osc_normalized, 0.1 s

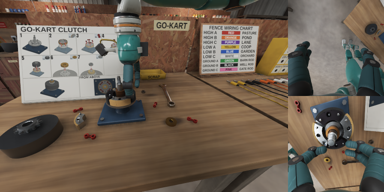R 378 -229 77, -1 -1 -100, 68 -73 0, 42, tips 0 -30 130, 12 29 131, -12 29 130. L 445 356 426, 0 0 -100, 0 -100 0, 126, tips 0 75 145, 12 -74 147, -12 -74 147. Base. Head -46 30. Camera 171 -65 212, 60 -62 -50, -72 -70 0

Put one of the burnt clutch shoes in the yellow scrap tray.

[0.000, 0.000, 0.000, 0.000, 0.000, 0.000, 0.41, 0.000, 0.034, 0.000, 0.000, -0.027, -0.002, 0.000, -0.021, 0.000, 0.000, 0.000, 0.000, 0.000, 0.000, 0.000, -1.00, 0.000, 0.000, 0.000, 0.000, 0.000, 0.000, 0.000, 0.000, 0.000, 0.000, 0.000, 0.000, 0.000, 0.000]
